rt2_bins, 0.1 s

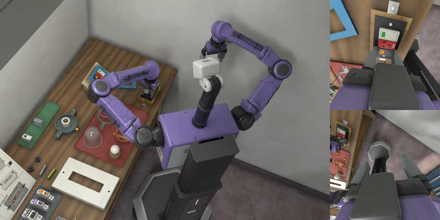R 382 -183 326, 0 0 -100, 0 -100 0, 94. L 444 107 44, 0 0 -100, -61 -79 0, 43. Base. Camera -673 545 1632, 51 -26 -82, -29 -95 12

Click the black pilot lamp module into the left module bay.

0 128 128 128 128 128 128 0 128 128 127 128 128 128 165 128 128 128
